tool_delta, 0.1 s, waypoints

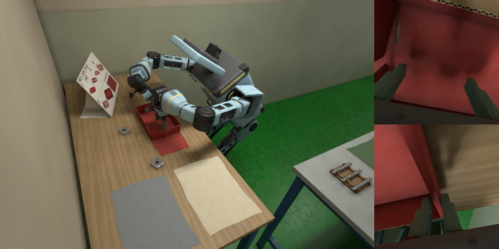R -169 818 1218, 45 86 24, -47 0 88, 17. L -107 842 1034, 1 100 0, -47 0 88, 92. Base. Camera 1688, 4 63 77, 100 -6 0

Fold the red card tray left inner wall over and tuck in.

R493498475500516500500 L499482455501499500497 B500499500
